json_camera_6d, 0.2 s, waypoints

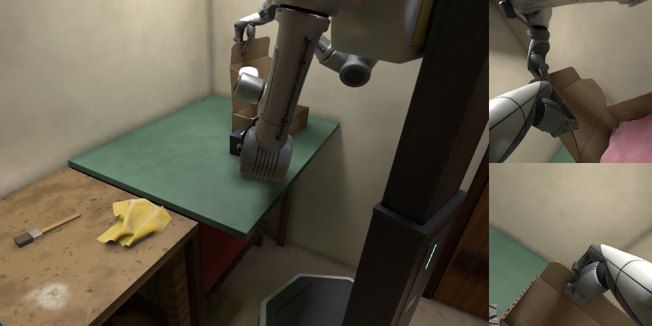R -10 -415 1209, -16 80 57, -81 -44 39, 0, tips 17 43 133, 24 56 136, 7 55 134, -11 57 130. L 24 -260 1181, -2 30 95, -1 95 -30, 0, tips 18 -45 135, 18 -55 136, 7 -47 68, -11 -46 62. Base. Camera 1350, 3 -87 -50
{"right": {"position": [-0.010, -0.415, 1.209], "rotation": [-0.562, 0.402, -0.723, -0.811, -0.439, 0.386], "gripper": 0.000, "thumb": [0.017, 0.043, 0.133], "index": [0.024, 0.056, 0.136], "middle": [0.007, 0.055, 0.134], "ring": [-0.011, 0.057, 0.130]}, "left": {"position": [0.024, -0.260, 1.181], "rotation": [1.000, 0.015, 0.017, -0.010, 0.954, -0.301], "gripper": 0.000, "thumb": [0.018, -0.045, 0.135], "index": [0.018, -0.055, 0.136], "middle": [0.007, -0.047, 0.068], "ring": [-0.011, -0.046, 0.062]}, "base": [0.000, 0.000, 0.000]}

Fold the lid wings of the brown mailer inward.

{"right": {"position": [-0.010, -0.412, 1.209], "rotation": [-0.559, 0.403, -0.725, -0.814, -0.434, 0.386], "gripper": 0.000, "thumb": [0.015, 0.074, 0.118], "index": [0.019, 0.029, 0.122], "middle": [0.006, 0.044, 0.128], "ring": [-0.011, 0.056, 0.129]}, "left": {"position": [0.028, -0.268, 1.192], "rotation": [0.999, 0.003, 0.034, 0.007, 0.951, -0.310], "gripper": 0.000, "thumb": [0.020, -0.067, 0.126], "index": [0.022, -0.033, 0.126], "middle": [0.007, -0.048, 0.071], "ring": [-0.011, -0.046, 0.062]}, "base": [0.000, 0.000, 0.000]}
